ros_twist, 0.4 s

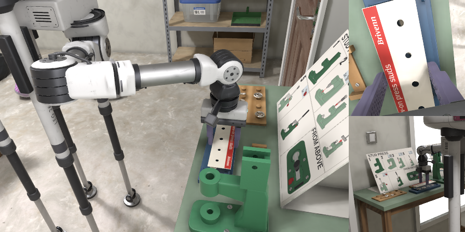R 692 -161 52, 1 0 -100, -100 -4 -1, 57. Camera 776 -755 596, -27 75 -60, 95 29 -8

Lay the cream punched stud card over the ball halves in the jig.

twist: {linear: {x: -0.016, y: 0.000, z: -0.015}, angular: {x: 0.00, y: 0.00, z: 0.01}}
gripper: {position: 0.056}
